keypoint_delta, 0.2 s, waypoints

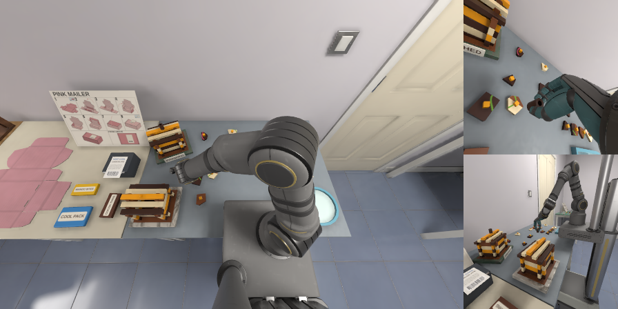R -108 604 305, 0 100 0, 34 0 94, 13, tips 13 27 104, 18 53 105, 4 53 105. Base. Head 0 58. Camera 744, 0 85 53, 100 0 0

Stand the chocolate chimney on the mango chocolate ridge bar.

R408464450506499512493499489t501508498i500495498m500497499 B500500500 E499498
